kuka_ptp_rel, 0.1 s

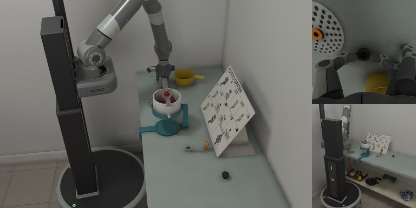R joints -15 44 9 120 -26 20 -45, 465 175 19, 0 0 -100, 13 99 0, 31, tips 0 -30 158, 30 108 170, 0 25 160, -30 109 170. Torso joints 783. Base. Camera 64 -1554 1212, 16 79 -60, 97 -22 -3

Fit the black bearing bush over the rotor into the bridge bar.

PTP_REL {A1 0.27, A2 -0.71, A3 0.31, A4 0.24, A5 0.00, A6 0.58, A7 -0.31}
GRIP(16.6)
SET_thumb({thumb_x 0.0, thumb_y 4.0, thumb_z -3.0})
SET_index({index_x 0.0, index_y -2.9, index_z 1.6})
SET_middle({middle_x 0.0, middle_y -6.0, middle_z -5.0})
SET_ring({ring_x 0.0, ring_y -2.9, ring_z 1.4})
